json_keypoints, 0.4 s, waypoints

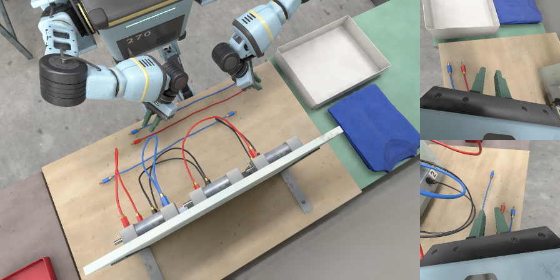R 409 -162 1003, 24 -67 -71, -91 -41 7, 21. L 447 266 1011, 30 58 -76, 91 -40 6, 21. Base. Camera 783 -145 1853, -26 17 -95, 47 88 3
{"right": {"points": [380.0, -81.7, 1087.8, 427.9, -153.1, 1001.7, 390.3, -169.9, 1004.5]}, "left": {"points": [410.3, 196.7, 1102.6, 465.4, 257.4, 1012.6, 427.8, 274.1, 1010.2]}, "base": [0.0, 0.0, 0.000]}

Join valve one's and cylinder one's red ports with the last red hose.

{"right": {"points": [383.6, -131.1, 981.2, 403.8, -212.2, 892.7, 362.6, -211.6, 892.3]}, "left": {"points": [382.1, 223.0, 981.1, 400.7, 304.2, 892.4, 359.5, 303.2, 892.4]}, "base": [-0.1, 0.0, 0.000]}
